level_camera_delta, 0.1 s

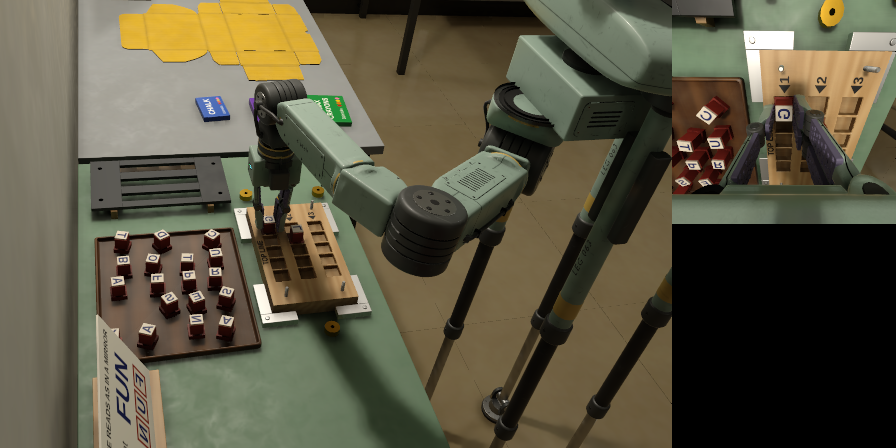R -11 820 989, 0 100 0, 96 0 27, 24. Base. Camera 879, 9 63 77, 99 -14 0

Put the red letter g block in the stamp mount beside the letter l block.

R500500500500500500512 B500500500
